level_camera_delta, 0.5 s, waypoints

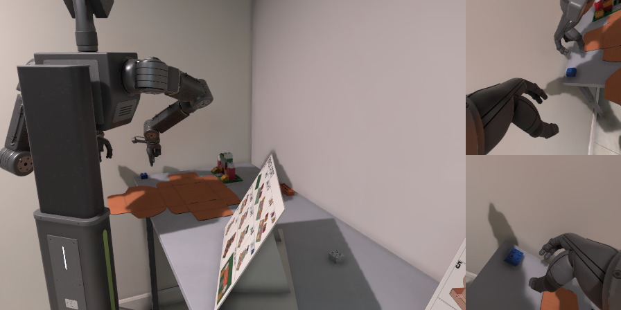R -385 487 1609, 0 100 0, -19 0 98, 44, tips 13 10 104, 20 67 105, 6 67 105, -8 34 55, -18 33 49. L -571 436 1514, 0 100 0, -28 0 -96, 49, tips 13 -8 104, 20 -70 106, 5 -70 105, -8 -34 55, -18 -33 50. Base. Camera 570, 0 27 96, 100 0 0

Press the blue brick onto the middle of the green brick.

R458526499500480500499t500500500i500500500m500500500r500500500l500500499 L500500500500500500501t500500500i499500500m500500500l500500500 B500500500
